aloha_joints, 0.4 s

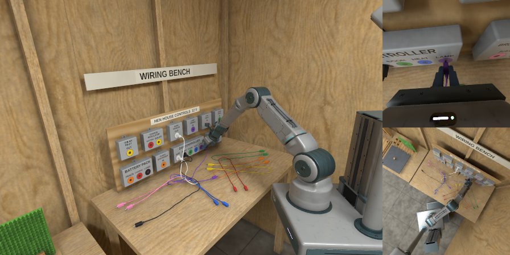R joints 59 50 5 85 38 11 -52, 494 -580 73, 47 -41 -78, -65 -76 0, 12. Torso joints 517. Base. Camera 445 765 658, 9 -95 -31, -100 -8 -5
[1.035, 0.865, 0.088, 1.483, 0.663, 0.185, -0.914, 0.11, 0.517, 0.000, 0.000, 0.000]

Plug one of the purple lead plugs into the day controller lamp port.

[1.003, 0.894, 0.050, 1.423, 0.659, 0.213, -0.885, 0.00, 0.517, 0.000, 0.000, 0.000]
